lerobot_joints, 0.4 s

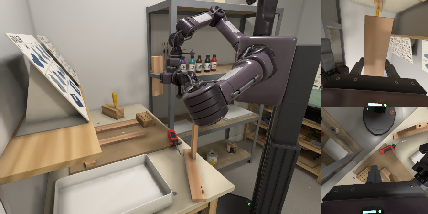R joints 134 15 -115 102 -69 39 -16, 445 -31 350, 0 0 -100, -18 98 0, 0. L joints 62 65 -91 139 36 -40 52, 508 69 396, 90 -43 0, 43 90 -1, 60. Torso joints 785. Base. Camera 149 932 574, 35 -87 -36, -93 -37 -1
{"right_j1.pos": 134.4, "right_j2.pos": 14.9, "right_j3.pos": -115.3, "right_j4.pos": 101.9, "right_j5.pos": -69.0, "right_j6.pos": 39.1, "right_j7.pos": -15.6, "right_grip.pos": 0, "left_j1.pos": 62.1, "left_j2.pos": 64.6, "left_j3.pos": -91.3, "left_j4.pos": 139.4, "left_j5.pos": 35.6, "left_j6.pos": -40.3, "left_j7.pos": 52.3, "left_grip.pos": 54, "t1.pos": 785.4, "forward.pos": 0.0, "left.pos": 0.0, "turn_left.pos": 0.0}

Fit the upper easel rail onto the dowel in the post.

{"right_j1.pos": 134.4, "right_j2.pos": 15.1, "right_j3.pos": -115.3, "right_j4.pos": 102.0, "right_j5.pos": -69.0, "right_j6.pos": 39.1, "right_j7.pos": -15.6, "right_grip.pos": 0, "left_j1.pos": 62.1, "left_j2.pos": 64.4, "left_j3.pos": -91.3, "left_j4.pos": 139.5, "left_j5.pos": 35.7, "left_j6.pos": -40.4, "left_j7.pos": 52.1, "left_grip.pos": 45, "t1.pos": 785.4, "forward.pos": -32.8, "left.pos": -6.9, "turn_left.pos": 13.7}
